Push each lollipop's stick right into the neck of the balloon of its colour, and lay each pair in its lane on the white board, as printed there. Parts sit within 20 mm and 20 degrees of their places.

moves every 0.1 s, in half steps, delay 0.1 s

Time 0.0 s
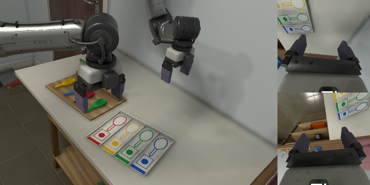C534 R488598381500600500576500566094e406558380 L548613448500600500575500566094e539595525

hold
R500500502
R499502506 L500502498500502500500e512496503
R502508520500498500500 L498504496500506500500e520492502
R504514537500496500460 L496506496500510500460e522490502
R504522559500496500460 L493512491500512500460e514492499
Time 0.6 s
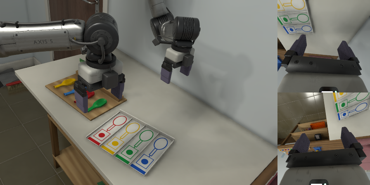C534 R488599384500600500575500566094e406559381 L547614448500600500577500564094e542593525

R504530579500496500460 L489518487500514500460
R504536595 L488520485500514500460
R505538601500496500460 L490520485500514500460
R505540603500496500460 L490522485500516500462
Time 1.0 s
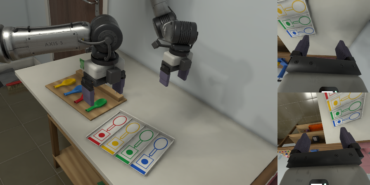C534 R489605400500600500573500568079e409567386 L545617445500600500583500556070e543593524

R505540603500496500460 L488522483500516500500
R505540605502496500465 L488522483500516500500
R505538605502496500500 L488522483500514500500
R505538603500496500500 L490522485500514500500
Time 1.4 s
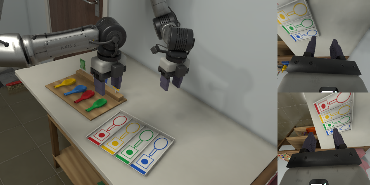C534 R490613422500600500571500570043e414576394 L543622442500600500589500546037e543592521

R507538605500496500500 L488522483500516500500
R505540605500496500500 L488522483498516500500
R505540603e533538552 L488520483498514500500
R505540603500496500500 L488520485500514500500
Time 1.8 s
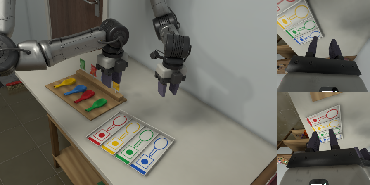C534 R491621443500600500569500572030e421585405 L541627438500600500593500536037e542592519

R505538601 L488522483500516500500
R505538603500496500500 L488522483500516500500
R505538603502496500500 L488522485500514500500
R506538597502496500500 L488520483500514500500
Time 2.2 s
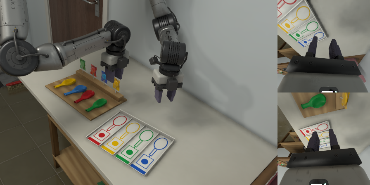C534 R493630464500600500568500574030e428592419 L538631435500600500597500526037e541592516

R505536583500496500500 L490520485500514502500
R503532563 L492518485500516502500
R502524542 L493514489500514500500
R500516522 L495508491500510500500
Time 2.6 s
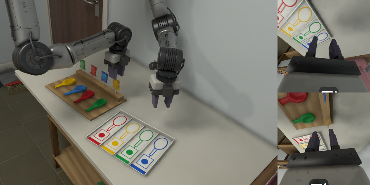C534 R494637480500600500566501575030e431596429 L536635432500600500599500516037e541591513

R501508508 L496504496
R500504502 L498502498500502500500
L500500500
hold
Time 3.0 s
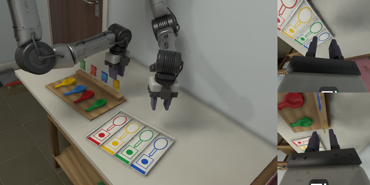C534 R494638482500600500566500575030e431596430 L535636431500600500599500512037e541591512

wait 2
R500504500
R500514500e502498496
R500534500
R502550500
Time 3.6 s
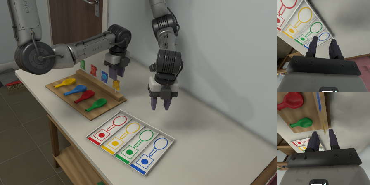C534 R494640482500600500566500575030e431596430 L535636431500600500599500512037e541591513

R500556502
R500552502500500500470
R500536500
R500518500
